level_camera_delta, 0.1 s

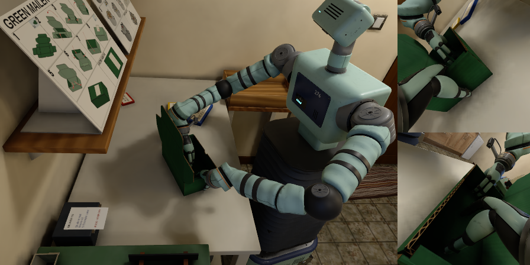R 19 809 797, 0 100 -2, 37 -2 -93, 71, tips 12 -7 104, 17 69 107, 3 85 106. L 87 808 650, -4 100 1, 53 4 -85, 12, tips 12 -38 105, 17 -61 105, 3 -64 104. Base. Camera 824, 5 64 77, 100 -8 0

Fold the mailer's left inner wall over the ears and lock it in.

R501513500502500500510t500496499i501527494m500506499 L495490503500501500503t501502499i500495500m500495500 B500500500
